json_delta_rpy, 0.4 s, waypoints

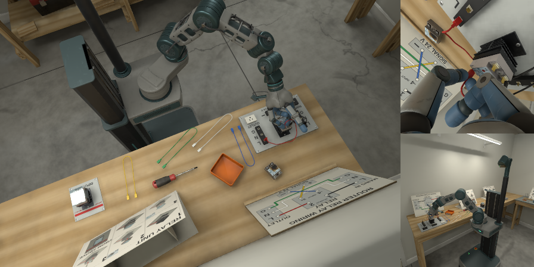R 497 -418 967, 4 -68 -73, 99 10 -5, 0, tips 0 -11 158, -24 0 99, 0 8 154, -126 0 136. Base. Camera 77 -739 1996, 8 38 -92, 93 -37 -7

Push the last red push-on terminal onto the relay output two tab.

{"arm": {"position": {"x": 1.9, "y": -0.7, "z": -2.0}, "rotation": {"roll": 2.0, "pitch": 4.4, "yaw": 0.1}, "thumb": {"thumb_x": 0.0, "thumb_y": 13.8, "thumb_z": -8.0}, "index": {"index_x": -0.1, "index_y": 0.0, "index_z": 0.0}, "middle": {"middle_x": 0.0, "middle_y": -14.1, "middle_z": -9.1}, "ring": {"ring_x": -0.2, "ring_y": 0.0, "ring_z": -0.2}}, "base": {"forward": -0.2, "left": 0.0, "turn_left": 0.0}}
